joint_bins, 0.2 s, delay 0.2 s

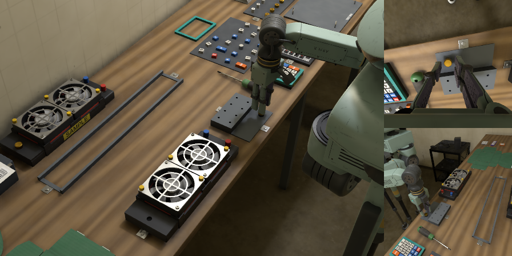R joints 99 94 -75 124 -78 100 -148, 536 -236 52, 0 0 -100, 11 99 0, 29. Torso joints 575. Base. Camera 20 813 1025, 43 -59 -68, -80 -60 1

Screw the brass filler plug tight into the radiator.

127 124 126 129 124 128 106 62 128 128 128 128
